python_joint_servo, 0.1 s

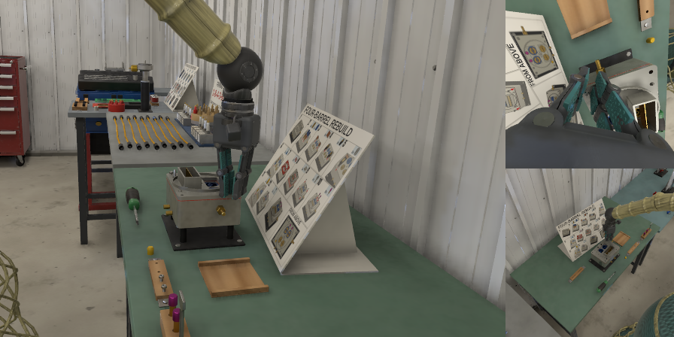R joints 134 -2 29 92 -26 -49 136, 768 41 127, -1 -1 -100, -99 11 1, 15. Torso joints 586. Base. Camera 1010 -857 413, -21 94 -26, 97 24 6
arm.servo_j([2.340, -0.032, 0.499, 1.601, -0.450, -0.856, 2.370])
arm.gripper.move(0.015)
torso.move(0.586)
base.move(0.000, 0.000, 0.000)

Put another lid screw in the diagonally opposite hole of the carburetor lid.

arm.servo_j([2.353, -0.021, 0.502, 1.610, -0.452, -0.865, 2.351])
